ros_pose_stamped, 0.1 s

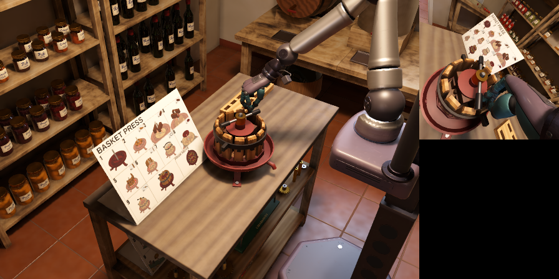R 490 69 207, 1 1 -100, 69 72 1, 0, tips 14 47 120, 26 51 126, 6 55 127, -10 42 59, -22 41 53. Base. Camera -136 1162 1119, 46 -61 -65, -80 -60 0
pose: {position: {x: 0.4899, y: 0.0688, z: 0.2067}, orientation: {x: 0.373, y: 0.928, z: 0.004, w: 0.002}}
gripper: {position: 0.0000}
thumb: {thumb_x: 0.0141, thumb_y: 0.0475, thumb_z: 0.1200}
index: {index_x: 0.0262, index_y: 0.0511, index_z: 0.1260}
middle: {middle_x: 0.0056, middle_y: 0.0548, middle_z: 0.1268}
ring: {ring_x: -0.0103, ring_y: 0.0417, ring_z: 0.0592}
little: {little_x: -0.0217, little_y: 0.0406, little_z: 0.0534}
base: {forward: 0.0000, left: 0.0000, turn_left: 0.000}

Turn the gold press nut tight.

pose: {position: {x: 0.4240, y: 0.1225, z: 0.2045}, orientation: {x: 0.373, y: 0.928, z: 0.002, w: 0.000}}
thumb: {thumb_x: 0.0165, thumb_y: 0.0650, thumb_z: 0.1125}
index: {index_x: 0.0222, index_y: 0.0396, index_z: 0.1215}
middle: {middle_x: 0.0051, middle_y: 0.0438, middle_z: 0.1199}
ring: {ring_x: -0.0105, ring_y: 0.0417, ring_z: 0.0593}
little: {little_x: -0.0208, little_y: 0.0399, little_z: 0.0542}
